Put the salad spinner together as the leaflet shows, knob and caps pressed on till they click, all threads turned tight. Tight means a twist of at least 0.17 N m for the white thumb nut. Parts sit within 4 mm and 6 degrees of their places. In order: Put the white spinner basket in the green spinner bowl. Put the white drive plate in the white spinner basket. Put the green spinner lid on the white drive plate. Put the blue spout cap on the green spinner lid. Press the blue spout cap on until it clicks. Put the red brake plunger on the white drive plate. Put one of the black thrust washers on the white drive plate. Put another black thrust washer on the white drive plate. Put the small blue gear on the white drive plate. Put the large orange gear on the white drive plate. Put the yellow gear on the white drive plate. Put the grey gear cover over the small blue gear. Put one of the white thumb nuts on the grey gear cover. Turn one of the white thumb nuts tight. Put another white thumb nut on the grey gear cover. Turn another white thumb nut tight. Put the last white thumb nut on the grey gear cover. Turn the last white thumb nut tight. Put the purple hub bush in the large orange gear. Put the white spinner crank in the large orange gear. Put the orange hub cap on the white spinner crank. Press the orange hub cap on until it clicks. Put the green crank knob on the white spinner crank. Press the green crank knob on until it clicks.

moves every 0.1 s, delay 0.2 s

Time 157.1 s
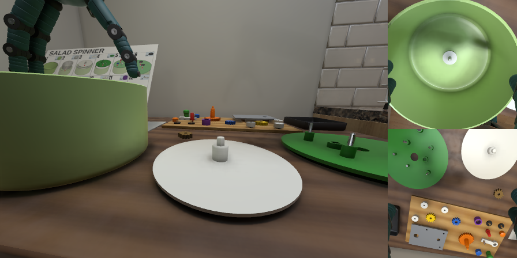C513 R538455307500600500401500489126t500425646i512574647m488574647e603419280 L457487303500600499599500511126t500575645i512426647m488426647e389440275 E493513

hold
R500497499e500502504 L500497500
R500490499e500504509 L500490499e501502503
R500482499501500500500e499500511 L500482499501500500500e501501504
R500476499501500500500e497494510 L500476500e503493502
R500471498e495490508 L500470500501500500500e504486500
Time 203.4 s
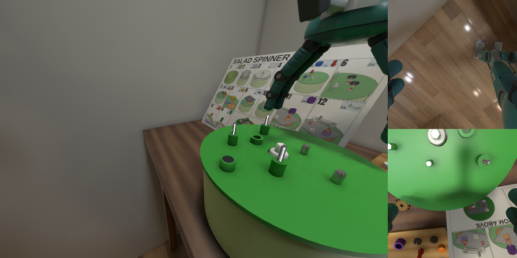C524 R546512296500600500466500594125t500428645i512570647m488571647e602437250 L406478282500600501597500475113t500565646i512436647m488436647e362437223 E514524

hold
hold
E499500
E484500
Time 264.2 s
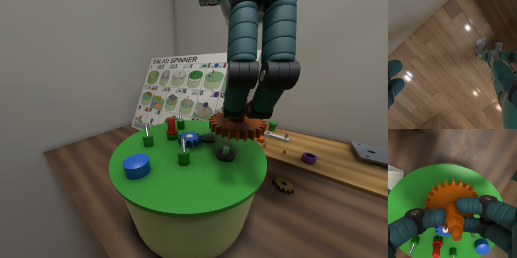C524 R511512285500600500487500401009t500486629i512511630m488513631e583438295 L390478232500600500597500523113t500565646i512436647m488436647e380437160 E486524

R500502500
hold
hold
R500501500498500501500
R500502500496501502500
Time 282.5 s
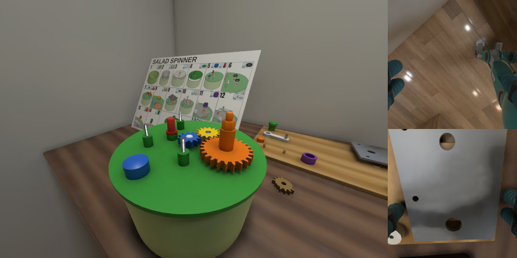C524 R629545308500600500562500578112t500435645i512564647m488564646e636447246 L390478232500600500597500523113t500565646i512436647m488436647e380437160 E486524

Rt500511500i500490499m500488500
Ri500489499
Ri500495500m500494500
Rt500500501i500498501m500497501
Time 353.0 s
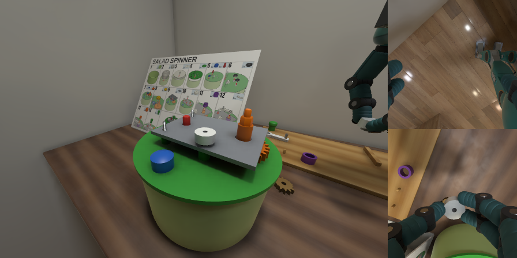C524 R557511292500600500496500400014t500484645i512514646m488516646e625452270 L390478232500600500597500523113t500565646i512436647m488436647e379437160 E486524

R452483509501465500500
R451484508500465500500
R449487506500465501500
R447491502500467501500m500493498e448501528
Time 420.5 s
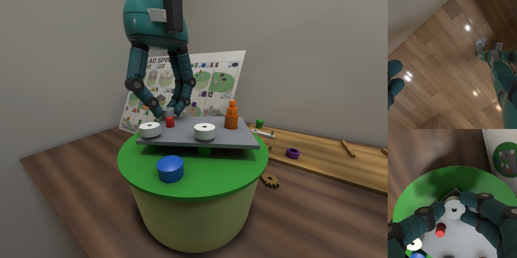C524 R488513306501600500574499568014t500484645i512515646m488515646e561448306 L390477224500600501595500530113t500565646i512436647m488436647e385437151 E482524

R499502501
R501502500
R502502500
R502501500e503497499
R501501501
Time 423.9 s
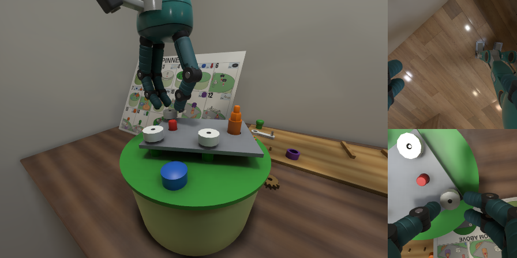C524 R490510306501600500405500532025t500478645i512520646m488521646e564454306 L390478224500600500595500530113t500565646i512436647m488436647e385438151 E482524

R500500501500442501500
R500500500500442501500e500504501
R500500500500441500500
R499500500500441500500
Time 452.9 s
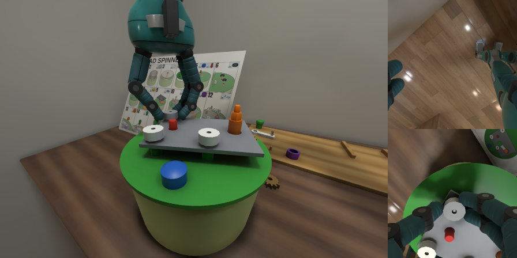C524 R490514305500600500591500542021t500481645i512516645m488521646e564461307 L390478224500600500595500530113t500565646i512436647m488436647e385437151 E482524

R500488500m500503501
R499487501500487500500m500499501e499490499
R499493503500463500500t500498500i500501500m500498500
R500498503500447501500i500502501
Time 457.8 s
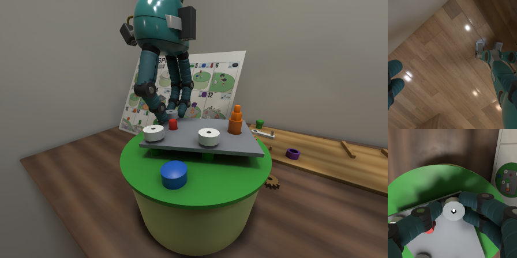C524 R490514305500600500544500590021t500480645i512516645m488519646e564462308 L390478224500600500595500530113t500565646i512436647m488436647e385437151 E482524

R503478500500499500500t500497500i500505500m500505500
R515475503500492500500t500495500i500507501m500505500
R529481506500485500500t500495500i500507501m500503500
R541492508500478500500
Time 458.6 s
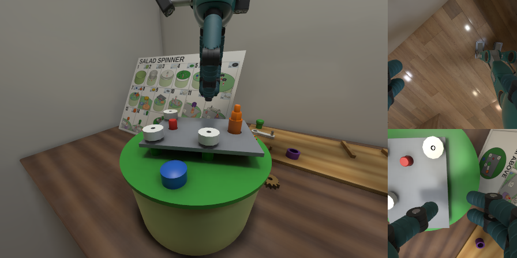C524 R515507310500600500494500600033t500474645i512524646m488524647e586459303 L390478224500600501595500530113t500565646i512436647m488436647e385438151 E482524

R543513508500465500500
R542512508500465500500
R542512508501466500500
R543513509501466500500
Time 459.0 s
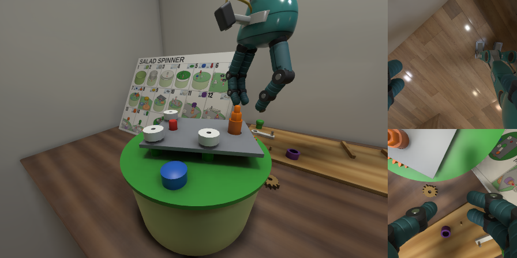C524 R535513313500600500445500583033t500474645i512524646m488524647e604461295 L390478224500600501595500530113t500565646i512436647m488436647e385437151 E482524

R544514509500465500500
R544518509500466500500
R543523509501467500500
R537531508501471500500e519496479
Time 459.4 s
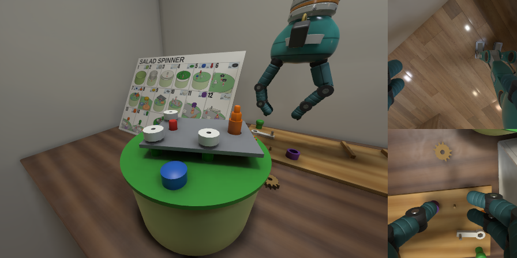C524 R552519316500600500414500551033t500474645i512524646m488524647e619460283 L390478224500600501595500530113t500565646i512436647m488436647e385438151 E482524

R530536506501475500500
R517532503500483500500
R507525501500491499500
R501514500
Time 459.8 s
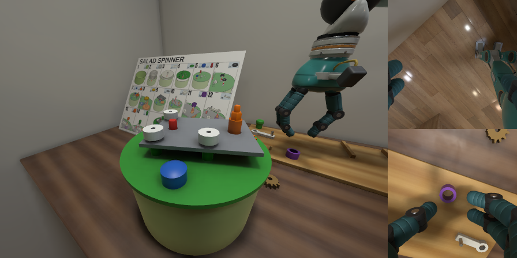C524 R565533318499600500401500516033t500474645i512524646m488524647e625460277 L390478224500600501595500530113t500565646i512436647m488436647e385437151 E482524

R500504500501499500500
hold
hold
R501509502
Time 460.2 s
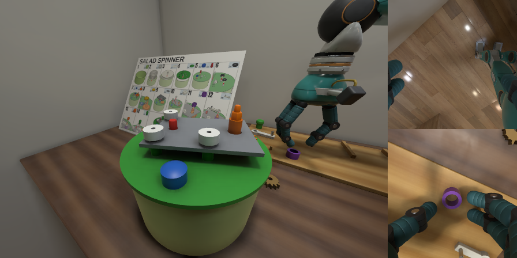C524 R565536318500600500401500512033t500474645i512524646m488524647e625462277 L390478224500600501595500530113t500565646i512436647m488436647e385437151 E482524

R503519504
R502521503
R500518501
R500511500500500500500
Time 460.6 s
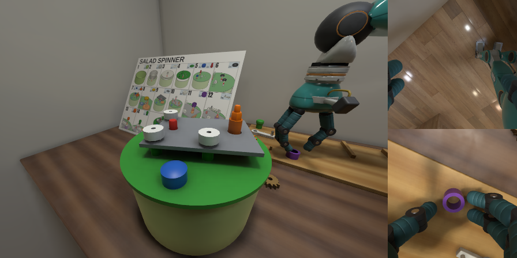C524 R566543320500600500401500512033t500474645i512524646m488524647e624465278 L390478224500600500595500530113t500565646i512436647m488436647e385437151 E482524

hold
hold
Rt500504500i500497500m500496500
Rt500510500i500491500m500495500
Rt500507500i500496500m500495500
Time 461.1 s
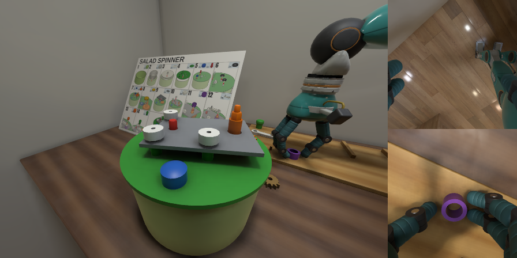C524 R566545320500600500401500512032t500474645i512524646m488524647e624466278 L390478224500600501595500530113t500565646i512436647m488436647e385437151 E482524

Rt500505500i500496500m500495500
Rt500499500i500501500m500495500
Rt500504499i500497500m500497499
Rt500508497i500494498m500495498
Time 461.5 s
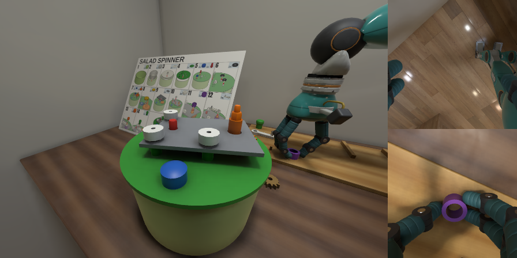C524 R566545319500600500401500512022t500481646i512519646m488520647e624466278 L390478224500600500595500530113t500565646i512436647m488436647e385437151 E482524

Rt500509497
Rt500507498i500496499m500496499
Rt500507498i500496499m500495498
hold
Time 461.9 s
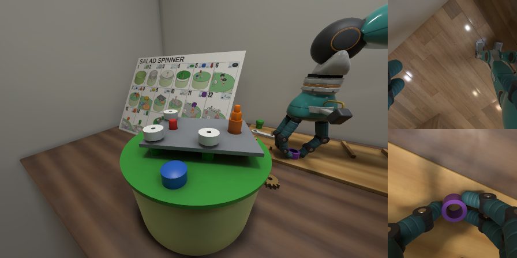C524 R566545319500600500401500512020t500482645i512518646m488519647e624466278 L390478224500600500595500530113t500565646i512436647m488436647e385437151 E482524

Ri500495498
Rt500507497
R500498500m500494498
R499487499t500508497
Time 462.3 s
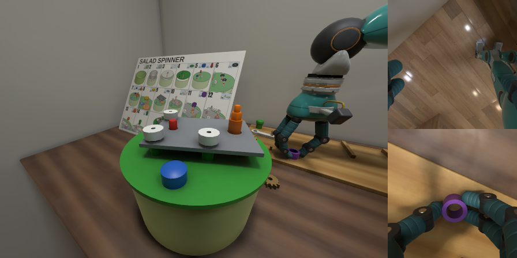C524 R566545320500600500401500512020t500482645i512518646m488519646e624466278 L390478224500600500595500530113t500565646i512436647m488436647e385437151 E482524

R496475498500499500500i500494498
R487466493500497500500
R477462487500496500500
R469463483499495500500t500508497m500493498
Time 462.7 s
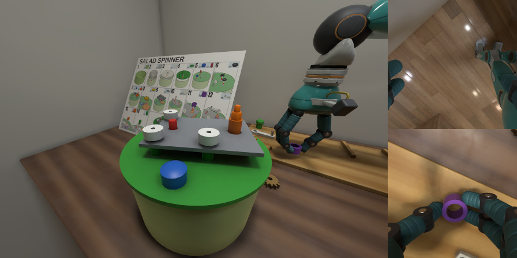C524 R563536318500600500401500510019t500482645i512518646m488519646e624463278 L390478224500600500595500530113t500565646i512436647m488436647e385437151 E482524

R466466481499494500500t500509497i500493498
R465469480500493500500
R464469480500493500500t500510497m500492498e478494520
R463470480499493500500
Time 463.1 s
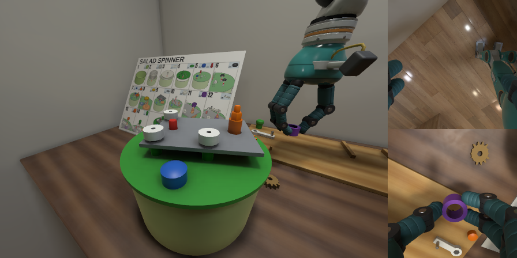C524 R549520310500600500400500502019t500482645i512518646m488519646e618461284 L390478224500600500595500530113t500565646i512436647m488436647e385437151 E482524

R463470479499493500500
R463471479499493500500
R463472479500493500500
R461476478500494500500
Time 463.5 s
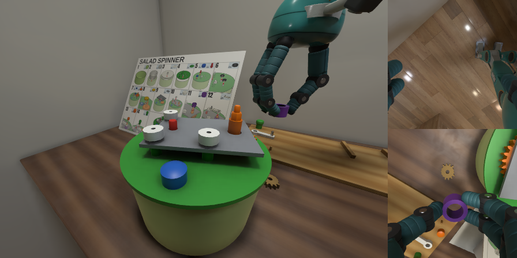C524 R534508302500600500400500492019t500483645i512518646m488519647e605458294 L390478224500600500595500530113t500565646i512436647m488436647e385437151 E482524

R462482479500495500500
R473496485
R486510492499499500500
R496510497499499500500
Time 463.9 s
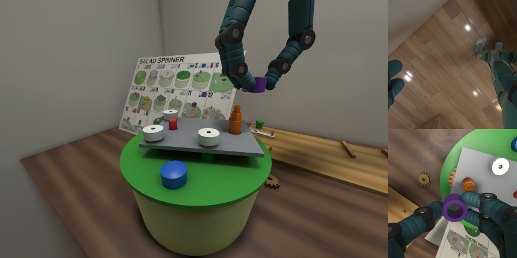C524 R518499294500600501401500484019t500483645i512518646m488519647e589456302 L390478224500600500595500530113t500565646i512436647m488436647e385437151 E482524

hold
R500501500
hold
hold
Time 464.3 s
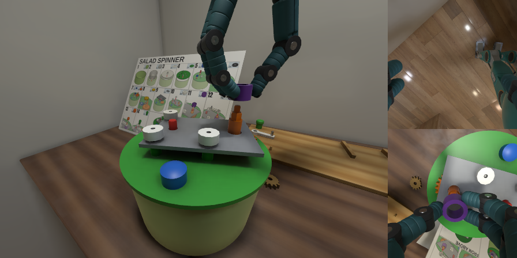C524 R516502292500600500401500483019t500483645i512518646m488519647e588458303 L390478224500600500595500530113t500565646i512436647m488436647e385437151 E482524

R500506501500500501500
R500512501
R501514500500500501500
R500512500
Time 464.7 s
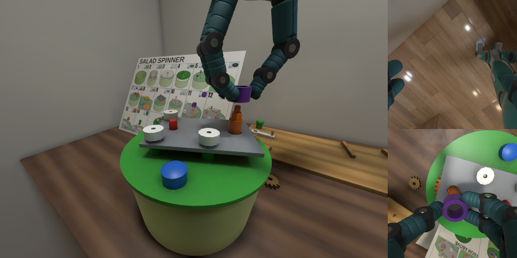C524 R515505292499600500401499483019t500483645i512518646m488519647e588459303 L390478224500600500595500530113t500565646i512436647m488436647e385437151 E482524

R500507500
hold
R500500500
hold
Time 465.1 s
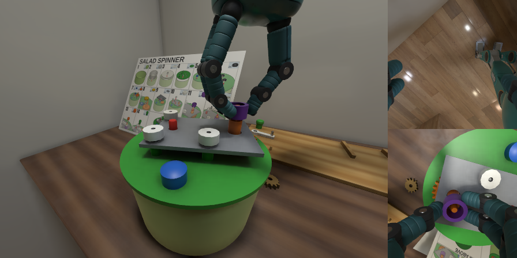C524 R516509292499600500401499483019t500483645i512518646m488519647e589461303 L390478224500600500595500530113t500565646i512436647m488436647e385437151 E482524

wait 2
R500500501501500501500
R501501501
R501503501
R500503500
hold
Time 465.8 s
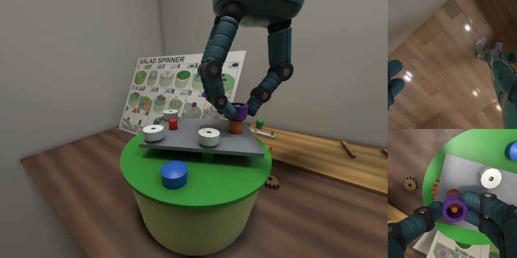C524 R516509293498600501401498483019t500483645i512518646m488519647e590462302 L390478224500600500595500530113t500565646i512436647m488436647e385437151 E482524

R499501499
hold
R500502500
R501502500
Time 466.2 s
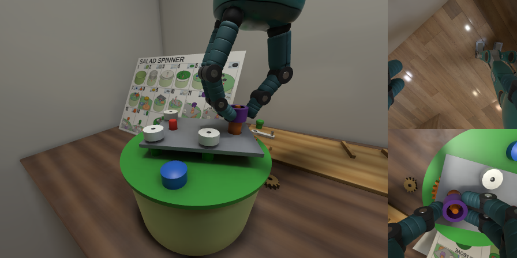C524 R516510293498600501401498483019t500483645i512518646m488519647e590462302 L390478224500600500595500530113t500565646i512436647m488436647e385437151 E482524

R501502500
R500503501
R500506501
R500509500
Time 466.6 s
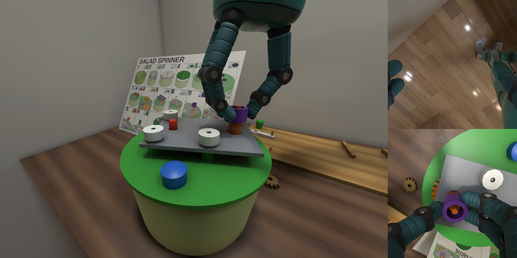C524 R516510293498600501401498483019t500483645i512518646m488519647e590462302 L390478224500600500595500530113t500565646i512436647m488436647e385437151 E482524

R500511499
R500509500
hold
hold
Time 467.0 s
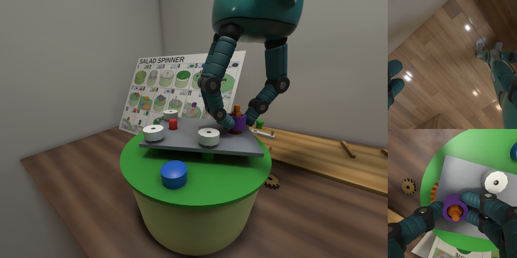C524 R516513293498600501401498483019t500483645i512518646m488519647e590464302 L390478224500600500595500530113t500565646i512436647m488436647e385437151 E482524

hold
Rt500505498i500496499m500496498
Rt500501500i500499500m500499500
Rt500498500i500501500m500501500
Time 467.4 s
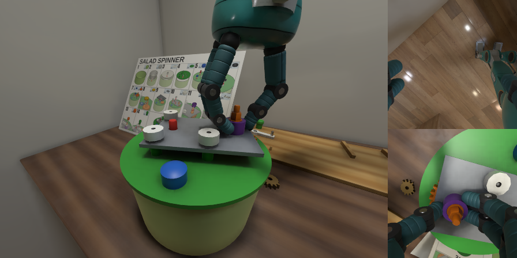C524 R516514293498600501401498483019t500483645i512518646m488519647e590464302 L390478224500600501595500530113t500565646i512436647m488436647e385437151 E482524

Rt500497500i500503500m500503500
Rt500496500i500504500m500504500
Rm500504500
Rt500497500m500502500
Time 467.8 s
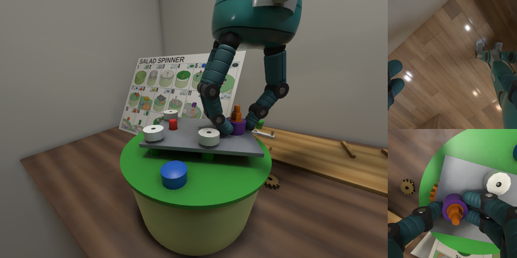C524 R516514293498600501401498483024t500480645i512521646m488521647e590464302 L390478224500600500595500530113t500565646i512436647m488436647e385437151 E482524

Rt500498500
R500494500t500498500
R500483500
R503471501500499500500t500503499i500498499m500498499
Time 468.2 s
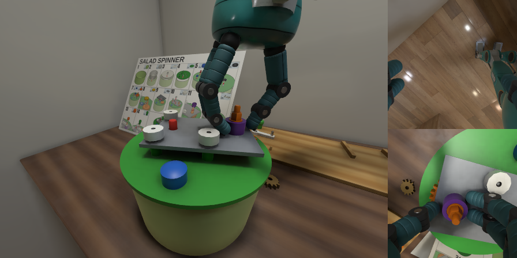C524 R516513293498600501401498483030t500476645i512523647m488524647e590464302 L390478224500600500595500530113t500565646i512436647m488436647e385437151 E482524

R507463504500496500500t500506499i500496499m500495499
R518470509500493500500t500502500i500499500m500498500
R532488517500491500500t500504499i500496499m500496499e533491484
R540504524500490499500t500498501i500501501m500501501
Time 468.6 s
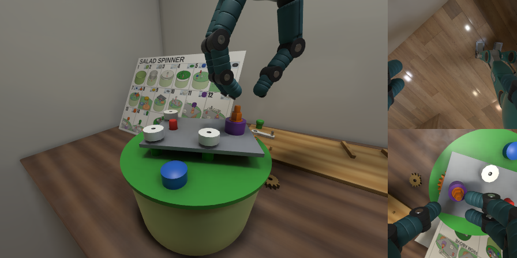C524 R522499296498600501403498476024t500480645i512521646m488521646e594457300 L390478224500600501595500530113t500565646i512436647m488436647e385437151 E482524

R539515528500489499500
R534519532500488500500t500497501
R530521536501487500500
R527521538501486499500
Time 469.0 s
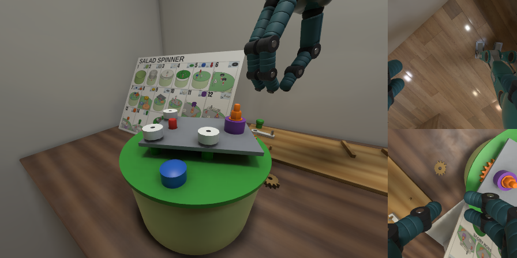C524 R536504306498600500408498461026t500478646i512521647m488521647e609458292 L390477224500600501595500530113t500565646i512436647m488436647e385437151 E482524

R525521540501486499500
R524521541501486500500
R523521542501487500500
R521521542501488499500
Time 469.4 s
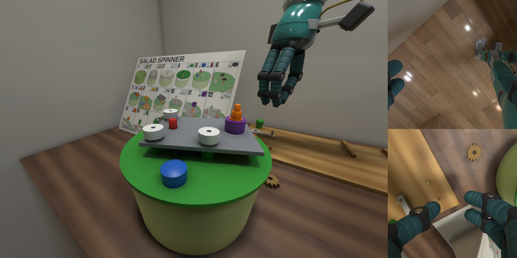C524 R548513324499600500418499443027t500478646i512521647m488522647e614462288 L390477224500600501595500530113t500565646i512436647m488436647e385437151 E482524

R520523541501488499500e494508505
R519526539501489500500
R518529536502490500500
R514530527501492499500
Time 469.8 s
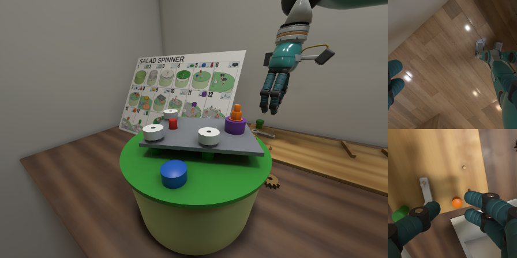C524 R558524342499600499429499429027t500478646i512521647m488522647e612467290 L390478224500600501595500530113t500565646i512436647m488436647e385437151 E482524

R507526515501496499500
R501518506501498500500
R500508502
R500502500
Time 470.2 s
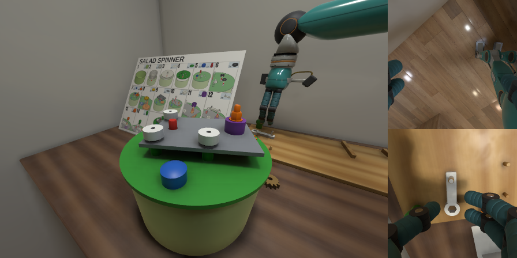C524 R562535350500600500435500424027t500478646i512521647m488522647e609472292 L390478224500600500595500530113t500565646i512436647m488436647e385437151 E482524

hold
hold
R499506500500502500500
R499513500500504500500
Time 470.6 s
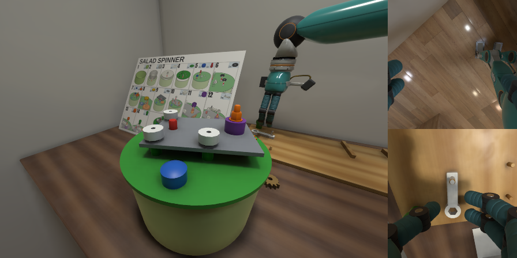C524 R562535350500600500435500424027t500478646i512521647m488522647e609473292 L390478224500600500595500530113t500565646i512436647m488436647e385437151 E482524

R499518500
R500518500
R500517500
R500514500
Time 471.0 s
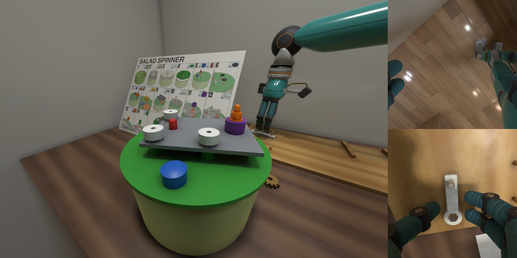C524 R562543350500600500433500426027t500478646i512521647m488522647e609476292 L390478224500600500595500530113t500565646i512436647m488436647e385437151 E482524

R500508500
hold
R500502500t500504500i500495500m500495500
Rt500505500m500494500
Rt500505500i500494500m500494500
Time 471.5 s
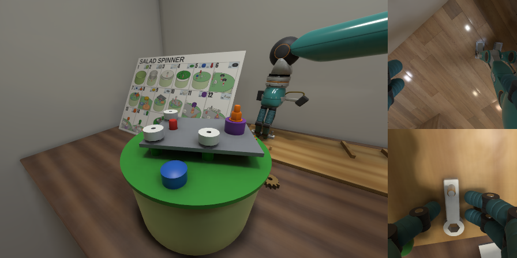C524 R562546350500600500433500426027t500478646i512521647m488522647e608478292 L390478224500600501595500530113t500565646i512436647m488436647e385437151 E482524

Rt500505500i500494500m500494500
Rt500505500i500495500
Rt500502499i500498499m500497499
Rt500505498i500496498m500495498
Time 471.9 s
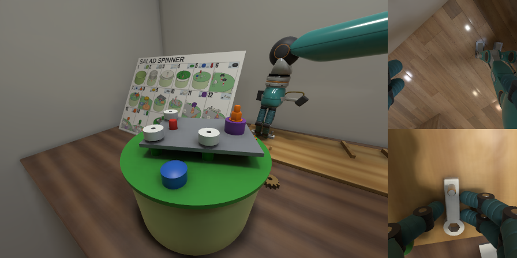C524 R562546350500600500433500426014t500483646i512515647m488515647e608478293 L390478224500600500595500530113t500565646i512436647m488436647e385437151 E482524

Rt500508496i500494497m500493497
Rt500509497
hold
hold
